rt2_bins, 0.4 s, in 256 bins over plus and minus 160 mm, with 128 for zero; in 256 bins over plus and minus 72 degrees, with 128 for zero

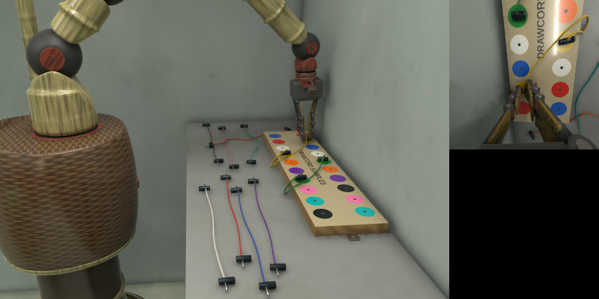R 741 -64 56, 10 0 -100, -95 29 -9, 14. Base. Camera 56 -1056 475, 35 86 -37, 93 -37 0

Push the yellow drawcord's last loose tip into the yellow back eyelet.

0 127 138 167 128 129 127 178 128 128 128
